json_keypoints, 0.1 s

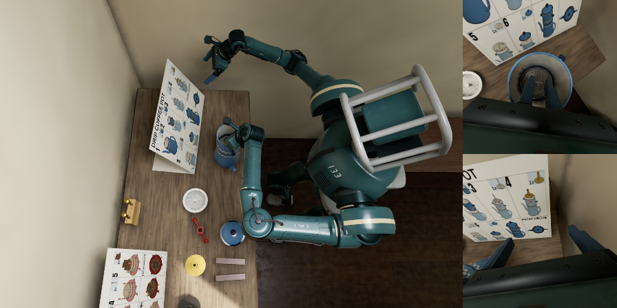R 510 -471 247, 57 2 -82, 3 -100 0, 110. L 417 -171 206, 33 -36 -87, -74 -67 0, 20. Base. Camera 487 318 1250, -7 -37 -93, -100 3 6
{"right": {"points": [441.4, -473.5, 345.6, 508.0, -406.0, 247.4, 511.8, -536.0, 246.8]}, "left": {"points": [377.3, -127.6, 310.8, 401.7, -184.6, 206.1, 431.6, -157.3, 206.1]}, "base": [0.0, 0.0, 0.000]}

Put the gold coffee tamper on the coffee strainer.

{"right": {"points": [441.1, -473.5, 345.7, 507.7, -406.0, 247.5, 511.5, -536.0, 246.9]}, "left": {"points": [379.8, -120.0, 353.2, 404.8, -176.1, 248.1, 434.2, -148.3, 248.1]}}
